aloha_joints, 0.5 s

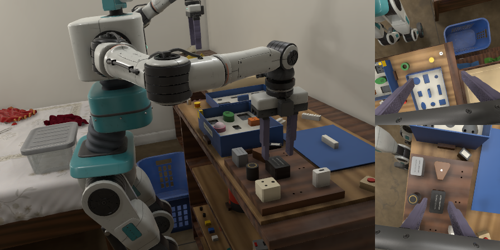R joints 82 70 -84 100 -88 86 -65, 443 -368 95, -1 11 -99, 100 7 0, 56. L joints 112 75 -82 107 105 -116 36, 369 392 290, 0 0 -100, 0 100 0, 128. Torso joints 351. Base. Camera 132 -1187 510, 10 93 -35, 99 -14 -10
[1.952, 1.307, -1.434, 1.874, 1.837, -2.017, 0.635, 1.00, 1.433, 1.222, -1.472, 1.737, -1.527, 1.501, -1.128, 0.44, 0.351, 0.000, 0.000, 0.000]

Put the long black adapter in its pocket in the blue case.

[1.952, 1.307, -1.434, 1.874, 1.837, -2.017, 0.635, 1.00, 1.366, 1.208, -1.496, 1.719, -1.563, 1.423, -1.150, 0.12, 0.351, 0.000, 0.000, 0.000]
